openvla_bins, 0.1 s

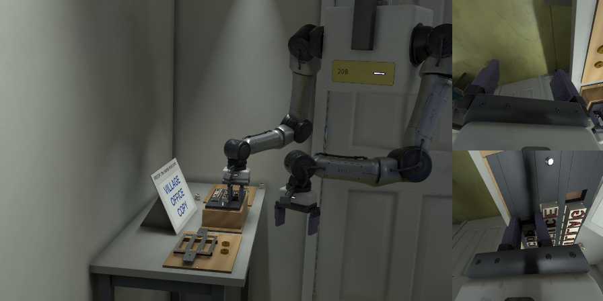R 35 167 1852, -3 98 19, -99 -6 13, 26. L 196 209 1420, -3 98 19, -79 -15 60, 94. Base. Camera 612, 3 -98 -19

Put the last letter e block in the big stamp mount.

128 126 128 128 128 128 92 128 128 128 128 128 128 255 128 128 128
